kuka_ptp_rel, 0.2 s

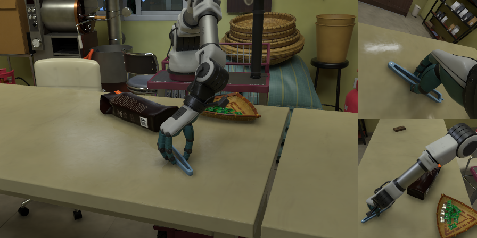R joints -22 56 -8 72 -41 46 98, 1017 27 15, 1 0 -100, 61 -79 0, 23, tips 15 25 125, 21 62 126, 4 62 126, -13 62 122. Camera 1958 255 493, -91 -22 -35, -22 98 -3

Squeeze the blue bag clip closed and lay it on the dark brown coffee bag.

GRIP(6.8)
SET_thumb({thumb_x 0.8, thumb_y 2.5, thumb_z -2.3})
SET_index({index_x 0.1, index_y -5.3, index_z -1.6})
SET_middle({middle_x 0.0, middle_y -2.3, middle_z -0.7})
SET_ring({ring_x 0.0, ring_y -5.0, ring_z 0.1})
